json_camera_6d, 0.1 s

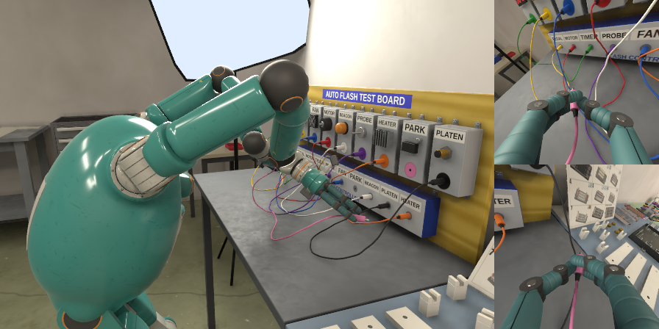R 258 117 837, 72 62 -32, -32 -12 -94, 0, tips 0 -8 144, 12 -1 143, -12 15 147. L 110 10 1246, 38 32 87, 72 49 -49, 0, tips 0 8 145, 12 1 143, -12 -15 147. Base. Camera 462, -2 -97 -25
{"right": {"position": [0.258, 0.117, 0.837], "rotation": [0.621, -0.776, -0.110, -0.317, -0.120, -0.941], "gripper": 0.000, "thumb": [0.000, -0.008, 0.144], "index": [0.012, -0.001, 0.143], "middle": [-0.012, 0.015, 0.147]}, "left": {"position": [0.110, 0.010, 1.246], "rotation": [0.582, -0.812, 0.045, 0.719, 0.489, -0.494], "gripper": 0.000, "thumb": [0.000, 0.008, 0.145], "index": [0.012, 0.001, 0.143], "middle": [-0.012, -0.015, 0.147]}, "base": [0.000, 0.000, 0.000]}

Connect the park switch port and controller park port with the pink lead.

{"right": {"position": [0.271, 0.098, 0.851], "rotation": [0.594, -0.805, -0.022, -0.187, -0.111, -0.976], "gripper": 0.000, "thumb": [0.000, 0.001, 0.140], "index": [0.012, -0.004, 0.142], "middle": [-0.012, -0.002, 0.140]}, "left": {"position": [0.138, 0.007, 1.213], "rotation": [0.615, -0.787, -0.041, 0.616, 0.512, -0.599], "gripper": 0.000, "thumb": [0.000, -0.003, 0.140], "index": [0.012, 0.002, 0.142], "middle": [-0.012, 0.004, 0.140]}, "base": [0.000, 0.000, 0.000]}
